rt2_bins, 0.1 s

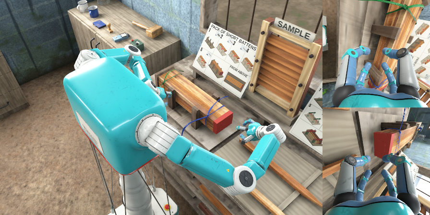R 499 -287 1001, 12 76 -64, 71 39 59, 40, tips 0 -27 123, 27 0 123, 0 26 123, -26 0 123. L 344 129 1010, 57 19 -80, 31 85 43, 40, tips 0 27 123, 27 0 123, 0 -27 123, -27 0 123. Base. Camera -320 -792 2093, 40 58 -71, 79 -62 -6

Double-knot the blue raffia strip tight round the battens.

0 128 128 128 128 128 128 174 128 128 128 128 128 128 128 128 128 128 128 128 132 140 132 129 124 140 172 128 128 128 128 128 128 128 128 128 128 128 128 128 128 128
